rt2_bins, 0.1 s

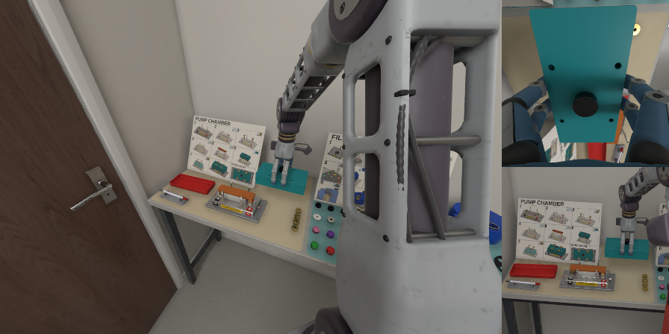R 780 -128 151, 0 0 -100, -76 64 0, 92, tips 18 -54 147, 18 54 147, -18 54 147, -18 -54 147. Base. Head -18 33. Camera 297 162 541, 80 -26 -54, -31 -95 0

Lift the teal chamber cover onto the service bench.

0 141 113 128 128 128 128 100 128 128 128 128 128 128 128 128 128 128 128 128 128 128 128 128 128
